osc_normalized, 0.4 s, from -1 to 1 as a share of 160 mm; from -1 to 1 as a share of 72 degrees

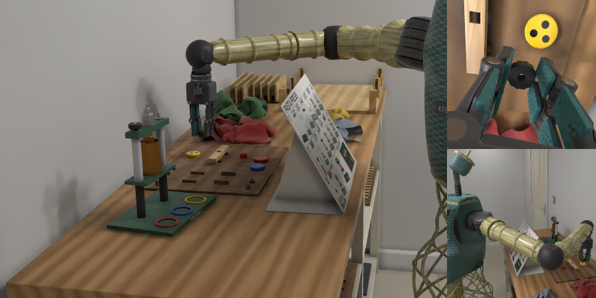R 481 -760 85, 1 0 -100, 65 -76 1, 28. Base. Camera 1359 1244 643, -41 -87 -27, -90 44 -4

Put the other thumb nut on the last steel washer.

[0.304, 0.401, 0.300, -0.001, 0.001, 0.181, 0.68, 0.000, 0.000, 0.000]
